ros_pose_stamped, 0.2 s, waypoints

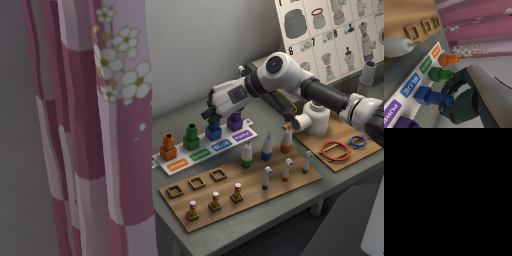R 573 -382 884, 56 -24 -80, 38 93 -1, 17, tips 15 29 124, 24 62 125, 7 61 125, -10 43 56, -22 42 51. Base. Camera -25 711 1930, 39 -64 -66, -84 -55 4
pose: {position: {x: 0.5726, y: -0.3818, z: 0.8839}, orientation: {x: 0.180, y: 0.931, z: -0.068, w: 0.311}}
gripper: {position: 0.0170}
thumb: {thumb_x: 0.0153, thumb_y: 0.0293, thumb_z: 0.1240}
index: {index_x: 0.0239, index_y: 0.0617, index_z: 0.1248}
middle: {middle_x: 0.0066, middle_y: 0.0610, middle_z: 0.1252}
ring: {ring_x: -0.0102, ring_y: 0.0435, ring_z: 0.0558}
little: {little_x: -0.0221, little_y: 0.0418, little_z: 0.0510}
base: {forward: 0.0000, left: 0.0000, turn_left: 0.000}

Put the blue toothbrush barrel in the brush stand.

pose: {position: {x: 0.5723, y: -0.3809, z: 0.8822}, orientation: {x: 0.180, y: 0.931, z: -0.067, w: 0.311}}
gripper: {position: 0.0023}
thumb: {thumb_x: 0.0170, thumb_y: 0.0453, thumb_z: 0.1193}
index: {index_x: 0.0227, index_y: 0.0545, index_z: 0.1224}
middle: {middle_x: 0.0060, middle_y: 0.0530, middle_z: 0.1220}
ring: {ring_x: -0.0103, ring_y: 0.0437, ring_z: 0.0555}
little: {little_x: -0.0216, little_y: 0.0414, little_z: 0.0511}
base: {forward: -0.0001, left: -0.0001, turn_left: 0.000}
